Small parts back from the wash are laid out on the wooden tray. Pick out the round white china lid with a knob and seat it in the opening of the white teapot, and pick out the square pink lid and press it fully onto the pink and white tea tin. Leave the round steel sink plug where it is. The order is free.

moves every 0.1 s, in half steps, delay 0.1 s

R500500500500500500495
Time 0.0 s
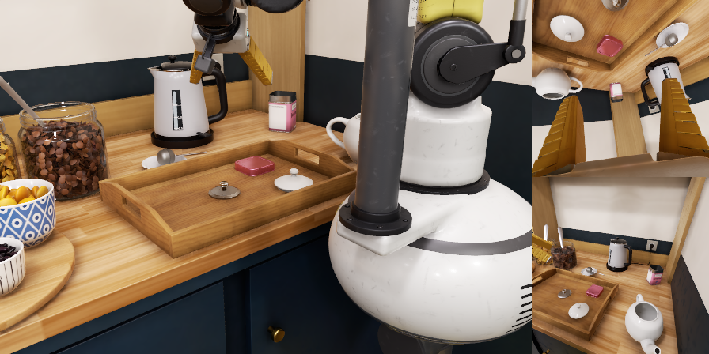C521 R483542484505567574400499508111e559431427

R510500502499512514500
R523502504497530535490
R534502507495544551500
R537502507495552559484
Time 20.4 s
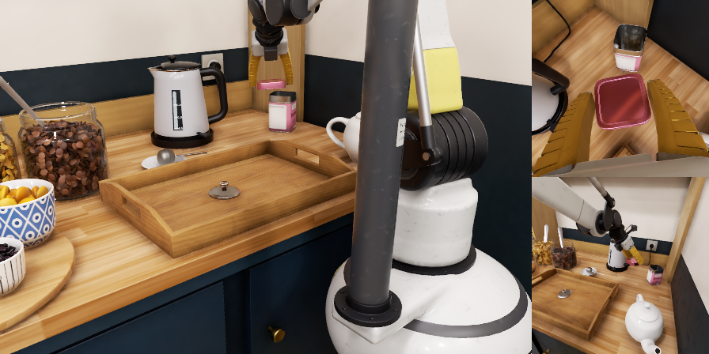C521 R503561585505580560600494501079e549469453

R521512611499534496500
R522516608499532496500
R520520604497528497500
R518524593499522499500
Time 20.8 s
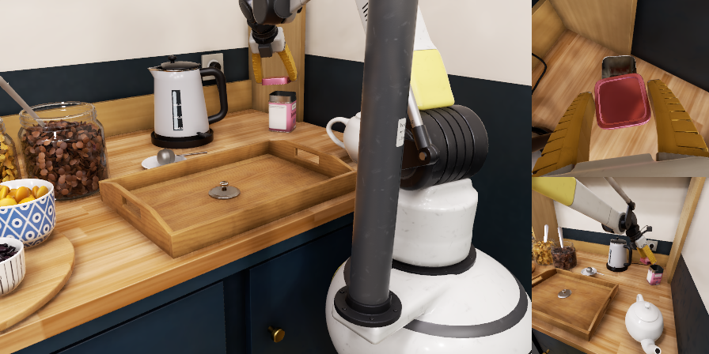C521 R507563607521581555597490477079e540480473

R517524580501516499500
R511522558
R507520537
R504512519
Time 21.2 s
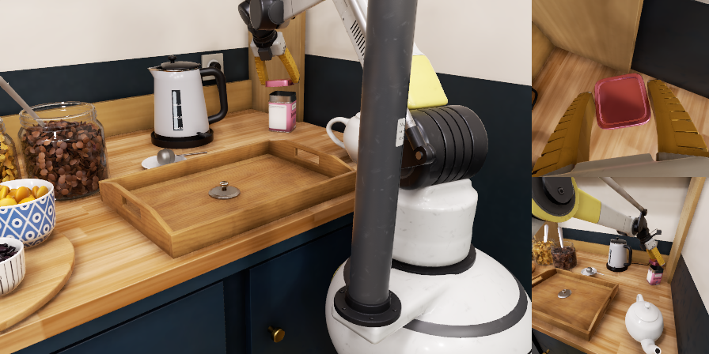C521 R511568623527581552594490468079e536493489

R501506507500500500500
hold
hold
R501502499
R500506497500498500500
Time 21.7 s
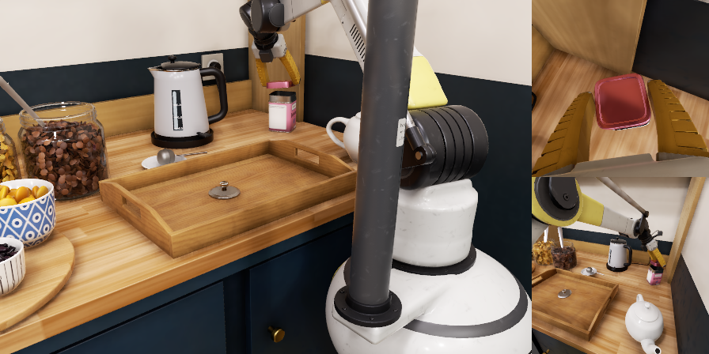C521 R511569624527581552594490468079e536494490

R502510496
R502510496499498501500
R503512497
R501512499
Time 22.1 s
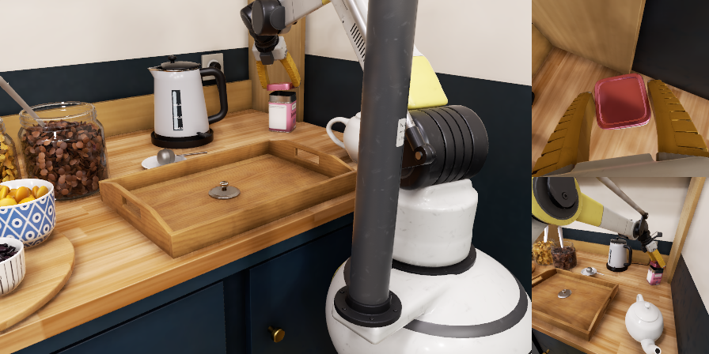C521 R511571623526581552595490469079e536493489

R501510499
R503504494
R505500490
R506500489503500500500
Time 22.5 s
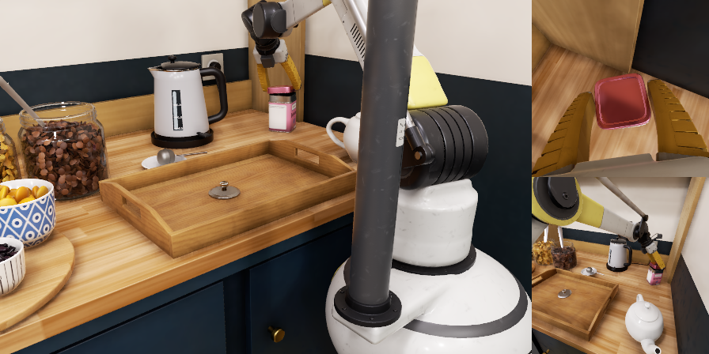C521 R512573622526581552595490469079e536493489

R503504492508500503500
R502508496515500508500
R502508496517500509500
R500510497515502508500
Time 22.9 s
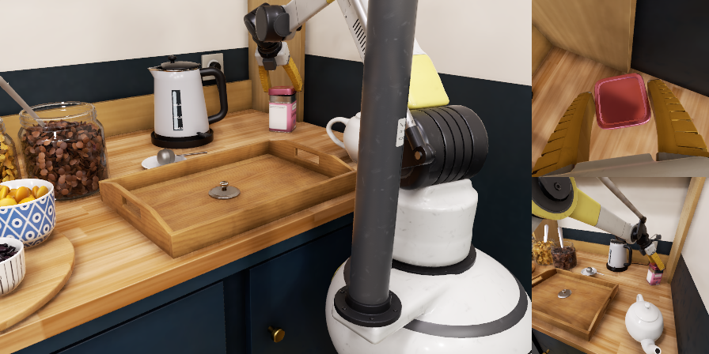C521 R512574621524579557595494469079e537490486

R500510500
R499510501501500501500
R500512503
R500512503
